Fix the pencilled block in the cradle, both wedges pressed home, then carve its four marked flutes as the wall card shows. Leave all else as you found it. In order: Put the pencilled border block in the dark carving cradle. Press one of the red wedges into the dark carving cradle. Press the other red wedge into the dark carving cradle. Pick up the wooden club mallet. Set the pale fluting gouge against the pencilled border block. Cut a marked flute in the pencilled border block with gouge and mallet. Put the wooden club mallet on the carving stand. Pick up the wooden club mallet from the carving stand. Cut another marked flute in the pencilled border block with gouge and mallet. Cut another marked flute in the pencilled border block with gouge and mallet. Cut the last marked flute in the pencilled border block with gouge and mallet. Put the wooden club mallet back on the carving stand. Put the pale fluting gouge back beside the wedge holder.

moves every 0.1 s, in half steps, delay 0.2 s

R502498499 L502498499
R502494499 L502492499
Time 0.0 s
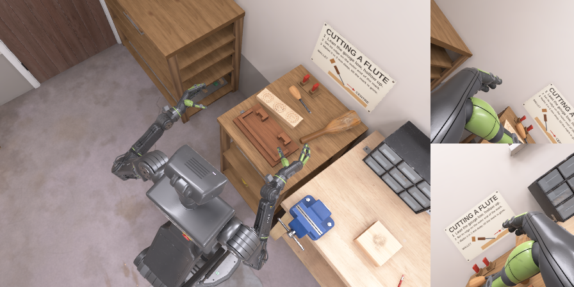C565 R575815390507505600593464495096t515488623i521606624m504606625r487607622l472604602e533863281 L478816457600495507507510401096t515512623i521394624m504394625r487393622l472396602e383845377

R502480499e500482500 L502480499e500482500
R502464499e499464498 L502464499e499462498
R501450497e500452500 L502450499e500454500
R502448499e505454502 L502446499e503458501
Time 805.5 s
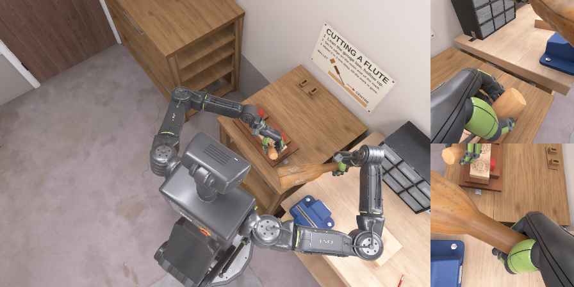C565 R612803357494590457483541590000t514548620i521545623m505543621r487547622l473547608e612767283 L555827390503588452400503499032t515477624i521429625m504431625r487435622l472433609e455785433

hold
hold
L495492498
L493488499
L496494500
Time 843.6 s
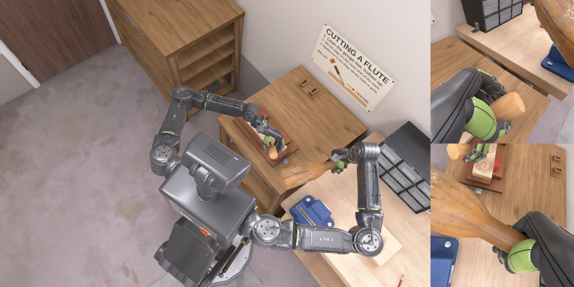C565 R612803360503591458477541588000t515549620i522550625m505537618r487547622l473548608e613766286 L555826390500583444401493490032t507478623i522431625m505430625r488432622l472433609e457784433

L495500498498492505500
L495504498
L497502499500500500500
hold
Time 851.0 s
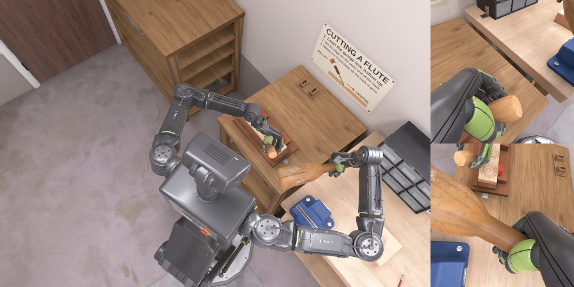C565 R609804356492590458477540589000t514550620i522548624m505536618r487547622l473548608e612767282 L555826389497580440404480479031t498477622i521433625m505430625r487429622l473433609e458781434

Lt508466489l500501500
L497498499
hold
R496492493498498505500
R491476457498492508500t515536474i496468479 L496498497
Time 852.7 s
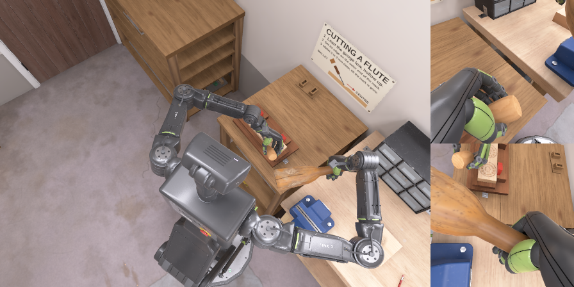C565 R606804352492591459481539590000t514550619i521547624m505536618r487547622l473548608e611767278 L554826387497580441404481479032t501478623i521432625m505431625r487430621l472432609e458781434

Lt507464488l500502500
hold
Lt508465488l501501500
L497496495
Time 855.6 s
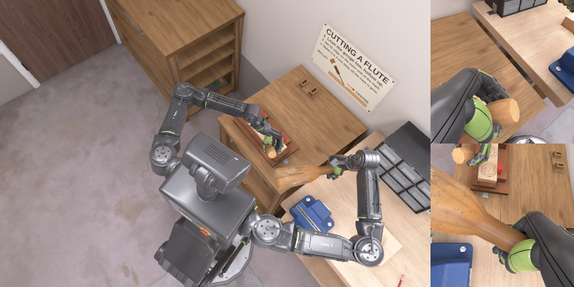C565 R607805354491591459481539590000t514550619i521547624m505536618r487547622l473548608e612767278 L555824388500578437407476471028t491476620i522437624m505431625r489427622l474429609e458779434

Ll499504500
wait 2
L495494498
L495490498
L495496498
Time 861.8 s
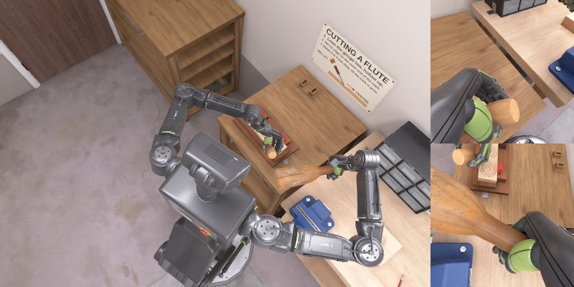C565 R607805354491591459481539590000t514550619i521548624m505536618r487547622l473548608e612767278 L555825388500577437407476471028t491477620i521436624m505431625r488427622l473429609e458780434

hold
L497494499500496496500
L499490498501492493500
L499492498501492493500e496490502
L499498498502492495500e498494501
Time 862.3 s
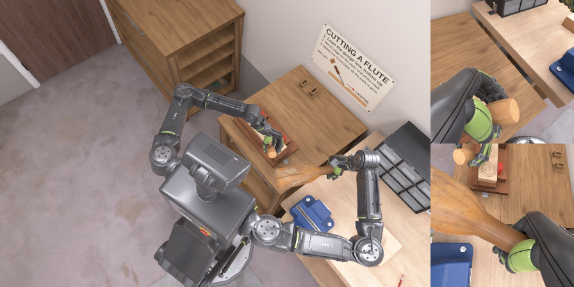C565 R607805354491591459481539590000t514550619i521548624m505536618r487547622l473548608e612767278 L555824388501578437408477470028t491477620i521436624m505431625r488427622l473429609e458780434

L499500498502492495500
L499500498502492495500
L497502499
L497506499501498497500
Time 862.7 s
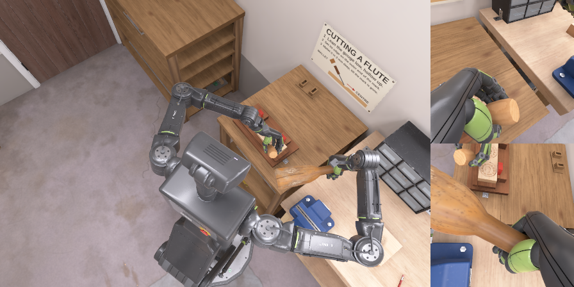C565 R607805354491591459481539590000t514550619i521548624m505536618r487547622l473548608e612767278 L556824388508578438409481464028t490477620i521437624m505431625r488427622l473429609e456779434

hold
hold
hold
R503470476496486509500 Li500513496m501511496r499505499
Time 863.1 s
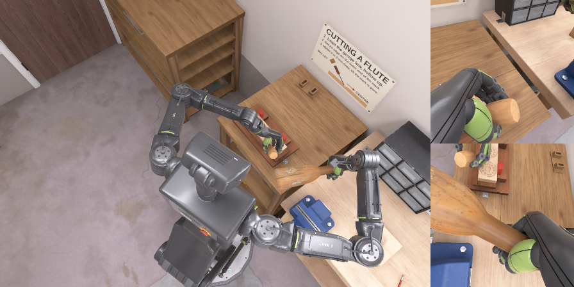C565 R607805354491591459481539590000t514550619i521548624m505536618r487547622l473548608e612767278 L556825388511578439409483462028t491477620i521436624m505431625r488427622l473429609e456780434

R510458467494476510500 L497500499
R500502534502504499500 L496500497
R484568622510542485500
R474602671515562478500e508522603
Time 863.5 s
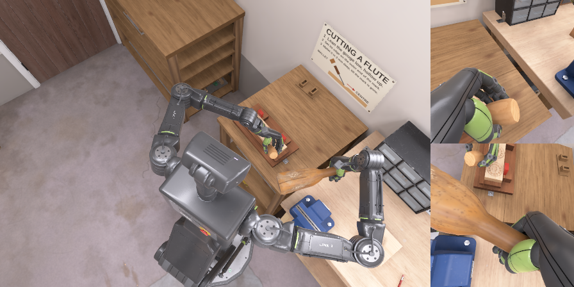C565 R608801350493589456473541587000t514550619i521548624m505536618r487547622l473548608e611766278 L556825388511578439409483462028t491477620i522437624m506432625r487427622l473429609e456780434

R475588652516556480500e501522595
R495496507504504503500
R514406365491458525500i497475484 Lt518467493i499508497m499507497
R519400349490458524500t516538471i497473482 Lt530464492i499508496r501507498l500503500
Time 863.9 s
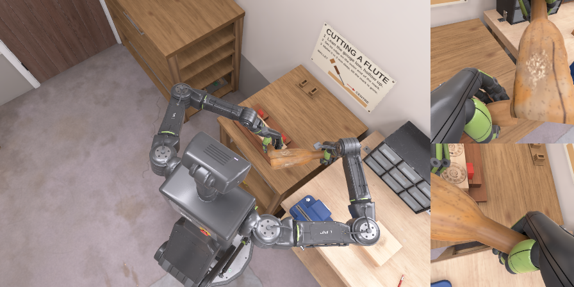C565 R605818378495593465507535593000t514548620i521545623m505535617r487547622l472550609e613770296 L556826390511579440410483461025t486477618i522440623m506433624r487427622l472427609e455780434

R504446418495476516500t516536473i497470481 Li498510496r501506498
R499482485t516536472 Lt523464491i498514495m499509497
Rm500499500 Lt514464489i498518494r500503500l500502500
Lt509464488i499520493r500501500
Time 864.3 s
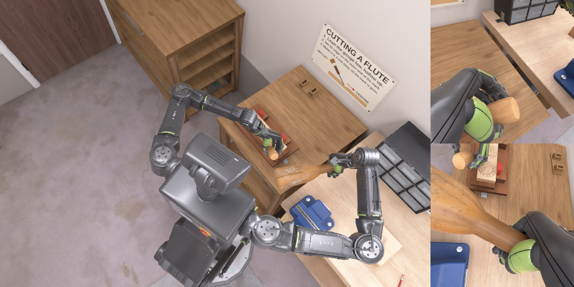C565 R608804355494591458479540589000t514550619i521547624m505536618r487547622l473548608e612766281 L556825386511579439409483462031t497477621i522433625m505431625r487429622l473429609e456780434

hold
Lt509465489m500511496r501504499l500502500
Lt509466489r501504499
R496494497 L497496495
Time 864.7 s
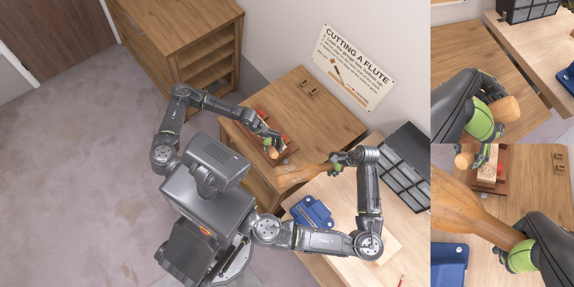C565 R608804357494590457479541589000t514550619i521547624m505536618r487547622l473548608e612766282 L556826389511578438409483462030t495477621i522433625m505430625r487428622l473431609e456781434

L498496496t510466490i498517494l501503500
L496496497
hold
hold
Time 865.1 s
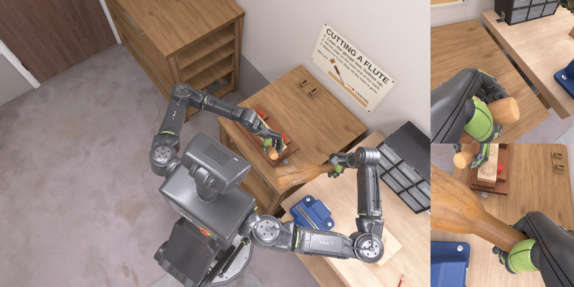C565 R608804356494590458480540589000t514550619i521547624m505536618r487547622l473548608e612766281 L556825387511578439409483462029t492476620i522435624m505431625r488427622l473430609e456780434

Lt511467491r500504499l502503499
hold
L497494499
L496488500497502499500i500514495l501502500
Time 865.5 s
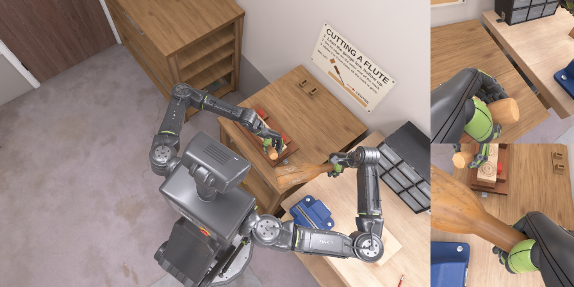C565 R608804356494590457480541589000t514550619i521547624m505536618r487547622l473548608e612766282 L556825387511578439409483462028t491477620i521436624m505431625r488427622l473430609e456780434

L496486500497504499500
L496490502497504499500
L496496500
L496504500
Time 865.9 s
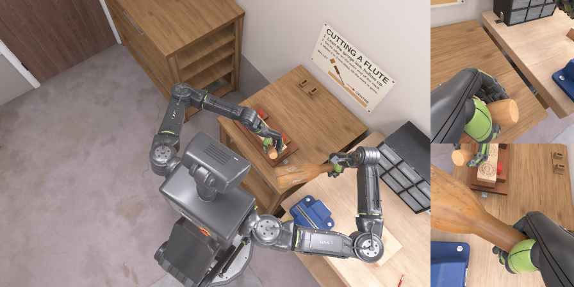C565 R608804356494590457480541589000t514551619i521547624m505536618r487547622l473548608e612766282 L556824387511578438409483463027t489476619i522437624m505432625r488427622l474428609e456780434

hold
L497500499
Li498512496m500509497r501504500
hold
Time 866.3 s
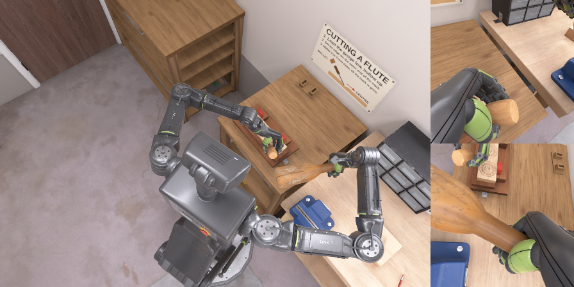C565 R608804356494590457480541589000t514551619i521547624m505536618r487547622l473548608e612766282 L556824387510577437408483464027t489476619i522437624m505432625r488427622l474428609e455780434

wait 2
L496498500
L497500504
L496500505
Ll499502500
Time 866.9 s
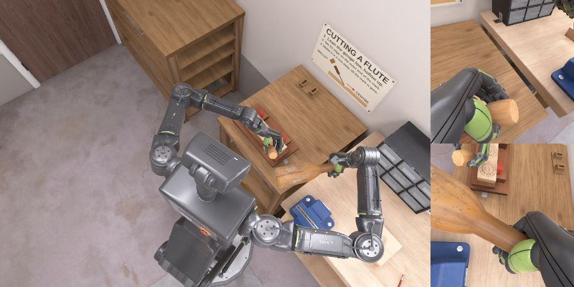C565 R608804356494590457480541589000t514551619i521547624m505536618r487547622l473548608e612766282 L556824387510577437408483464027t489476619i522437624m506431625r489426622l474428609e456780434

hold
L497498499
hold
L494494497
L488490495
L489494497
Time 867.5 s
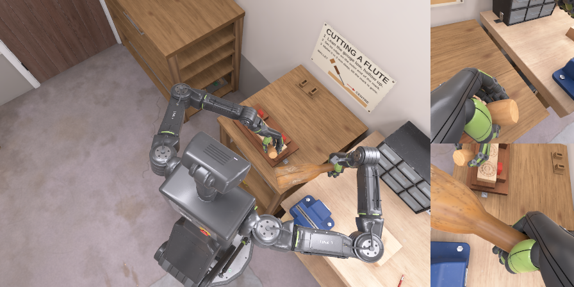C565 R608804356494590457480541589000t514551619i521547624m505536618r487547622l473548608e612766282 L556825388510577437408483464027t489476619i522437624m506431625r489426622l474428609e455781434

L492502498
hold
hold
hold
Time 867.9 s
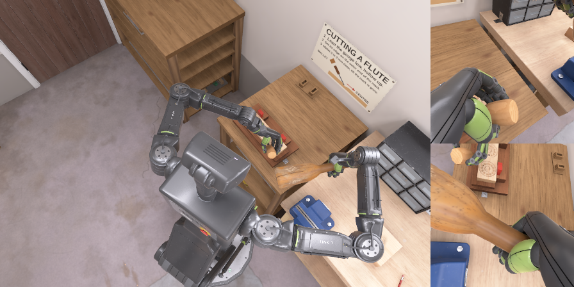C565 R608804356494590457480541589000t514551619i521547624m505536618r487547622l473548608e612766282 L555824387510577437408483464027t488476619i521437624m506431625r489426622l474427609e454781434

L500494500500496500500
L503492501499492503500
L504492500499492503500
L504496500501492502500m500509497r499505499l498503500
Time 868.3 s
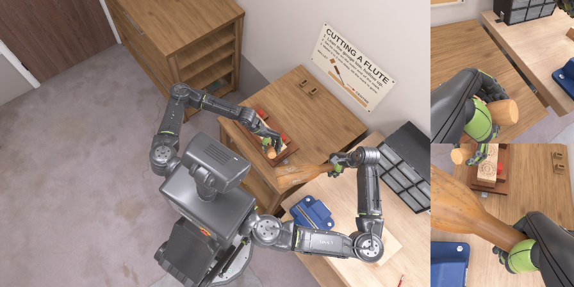C565 R608804356494590457480541589000t514551619i521547624m505536618r487547622l473548608e612766282 L555824388511577437409482462026t488476619i521437624m506431625r489426622l474427609e454780434

L502502499
L498506496
hold
hold
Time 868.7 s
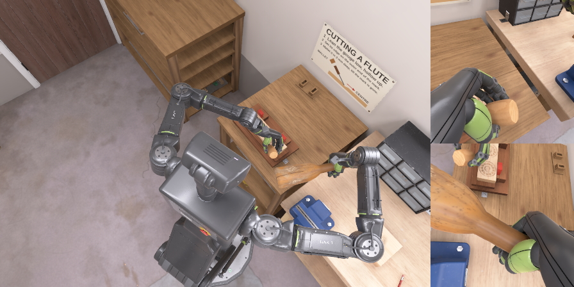C565 R608804356494590457480541589000t514551619i521547624m505536618r487547622l473548608e612766282 L556824388513578438411481458027t488476619i521437624m506431625r488426622l473428609e456780434

hold
R502472470497486511500
R505462454496480514500 L497500499
R496508522503508501500 L496500497
R484568613510544485500
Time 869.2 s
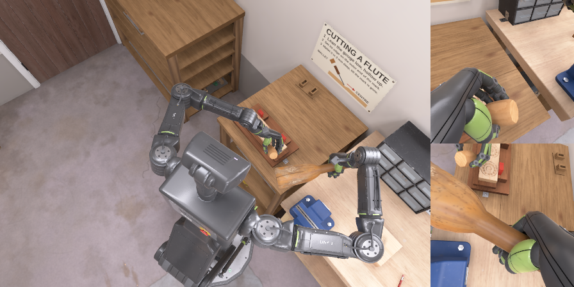C565 R608802354494590456476541588000t514550619i521547624m505536618r487547622l473548608e612766281 L556825388513578438411481458027t488476619i521437624m506431625r488426622l473428609e456780434

R474600666515562478500e507524601 L496500502498500501500
R474586650516554480500e501522590
R493496508504502503500e501496502
R514404365489456526500i497476485 Lt518469493i500509496m499507497l499506500
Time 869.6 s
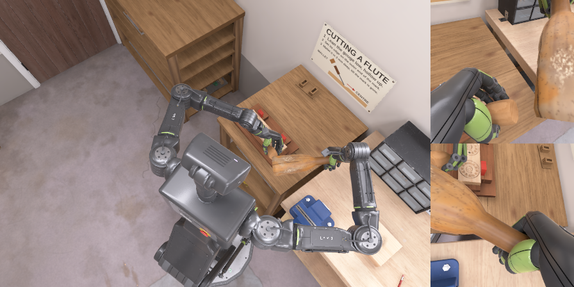C565 R606813370494593463500537593000t514551619i521547624m505536618r487547622l473548608e613769291 L556825387512578439411481458027t488476619i521437624m506431625r488426622l473427609e456780434

R518396347489456526500t516537472i497473483 Lt532466493i499509496m498508497r500507498l499504500
R505446420497478515500t516536473i497471481
R500482484498496508500i497471481 Lt525465491i498513495l500502500
Lt516464489i499518494r501503499l500503500
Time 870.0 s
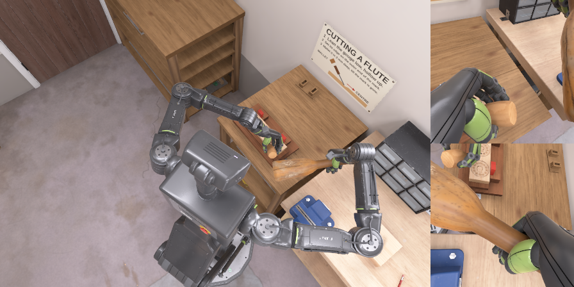C565 R608805358494591458481540590000t514551619i521547624m505536618r487547622l473548608e612766283 L556825387512578438411481459026t488476619i522437624m505431625r487426622l473427609e456781434

Lt509464488r501501500
Lt508464488
Lt508465488m501511496l500502500
Lt508466489
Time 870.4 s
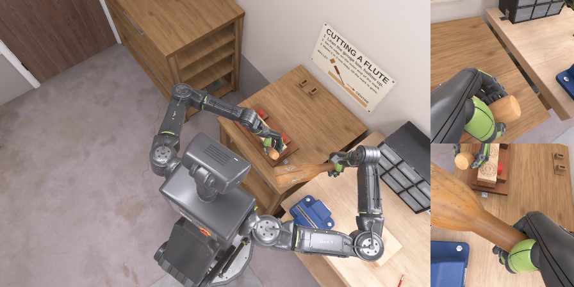C565 R608804357494590457479541589000t514551619i521547624m505536618r487547622l473548608e612766283 L556826388512577438411480458031t497477621i522433625m504430625r488428622l472430609e456781434

R496494497 L497494495
L498494496e504492500
L499496498i498517494l500502500
hold
